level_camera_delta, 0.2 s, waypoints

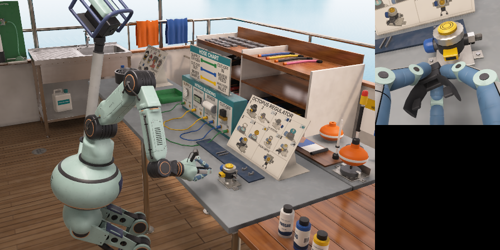R 87 799 1435, 77 33 55, 20 68 -70, 15, tips 0 -18 145, 10 6 143, -15 8 144. Base. Camera 883, 0 38 92, 100 0 0

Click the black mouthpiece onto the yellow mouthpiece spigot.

R507513491518515501485t499527482i485488490m525474475
